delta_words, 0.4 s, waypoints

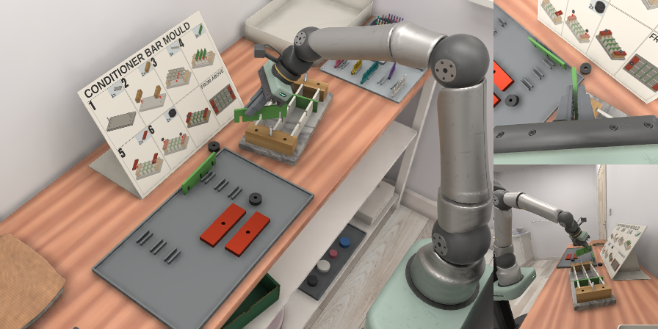R 6 912 1053, -61 78 -10, -17 0 99, 5. Camera 1062, 0 72 69, 100 0 0

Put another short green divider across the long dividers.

R right 61 down 3 away 97 cw 25 close 5
